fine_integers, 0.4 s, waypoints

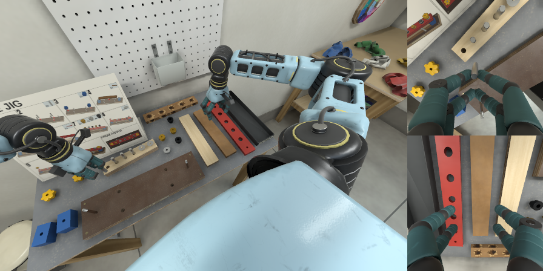R 412 -373 121, 0 0 -100, 16 99 0, 63, tips 19 -40 131, 19 40 131, -19 40 131, -19 -39 131. L 475 118 115, 1 -1 -100, -77 -64 0, 5, tips 19 10 130, 19 -12 132, -19 -5 130, -19 5 130. Base. Camera 109 -48 577, 43 -37 -82, -64 -76 0
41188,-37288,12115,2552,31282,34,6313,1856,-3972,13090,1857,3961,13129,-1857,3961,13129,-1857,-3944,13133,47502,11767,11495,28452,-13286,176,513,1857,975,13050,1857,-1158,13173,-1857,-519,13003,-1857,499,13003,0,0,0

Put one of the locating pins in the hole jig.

41195,-37287,12118,2550,31277,22,6323,1856,-3995,13090,1857,4000,13129,-1857,3999,13129,-1857,-3983,13133,39873,12041,9139,28430,-13266,23,0,1857,-651,12283,1857,1631,11578,-1857,1602,11668,-1857,-1624,11667,7,3,1
